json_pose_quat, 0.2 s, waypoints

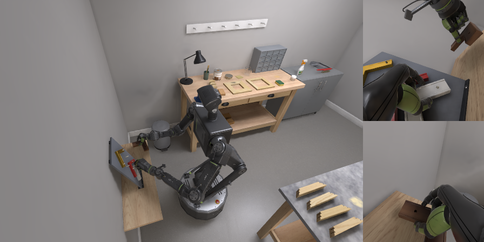R 547 -270 76, 56 0 -83, 15 -98 11, 23, tips 15 21 124, 16 72 125, 7 45 63, -10 42 56, -22 42 51. L 587 -23 92, 69 -36 -63, -25 69 -67, 16, tips 16 -26 124, 16 -69 125, 7 -45 63, -10 -43 56, -22 -42 51. Base. Camera 484 805 1227, -22 -72 -66, -96 29 0
{"right": {"position": [0.547, -0.270, 0.076], "rotation": [0.029, 0.951, 0.088, 0.294], "gripper": 0.023, "thumb": [0.015, 0.021, 0.124], "index": [0.016, 0.072, 0.125], "middle": [0.007, 0.045, 0.063], "ring": [-0.010, 0.042, 0.056], "little": [-0.022, 0.042, 0.051]}, "left": {"position": [0.587, -0.023, 0.092], "rotation": [0.311, -0.253, 0.866, -0.298], "gripper": 0.016, "thumb": [0.016, -0.026, 0.124], "index": [0.016, -0.069, 0.125], "middle": [0.007, -0.045, 0.063], "ring": [-0.010, -0.043, 0.056], "little": [-0.022, -0.042, 0.051]}, "base": [0.000, 0.000, 0.000]}

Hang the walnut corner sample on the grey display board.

{"right": {"position": [0.539, -0.248, 0.090], "rotation": [0.056, 0.936, 0.161, 0.307], "gripper": 0.008, "thumb": [0.017, 0.042, 0.119], "index": [0.018, 0.051, 0.119], "middle": [0.007, 0.045, 0.062]}, "left": {"position": [0.593, -0.022, 0.089], "gripper": 0.001, "thumb": [0.018, -0.047, 0.118], "index": [0.018, -0.049, 0.119], "middle": [0.007, -0.044, 0.063], "ring": [-0.010, -0.042, 0.056]}}
